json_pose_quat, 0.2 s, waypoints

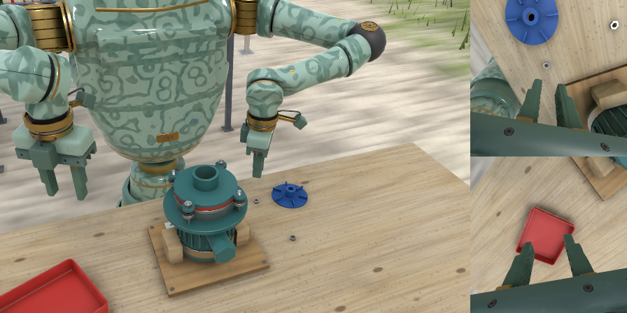R 456 -253 243, -1 0 -100, 53 85 -1, 42. L 360 164 108, 2 -1 -100, 82 -57 2, 20. Base. Camera 1072 -221 720, -74 34 -58, 39 92 4
{"right": {"position": [0.456, -0.253, 0.243], "rotation": [0.004, -0.273, -0.962, 0.003], "gripper": 0.042}, "left": {"position": [0.360, 0.164, 0.108], "rotation": [0.007, 0.886, 0.463, 0.006], "gripper": 0.020}, "base": [0.000, 0.000, 0.000]}

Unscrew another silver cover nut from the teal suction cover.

{"right": {"position": [0.457, -0.253, 0.243]}, "left": {"position": [0.364, 0.157, 0.170], "rotation": [0.002, 0.951, 0.310, 0.007]}}
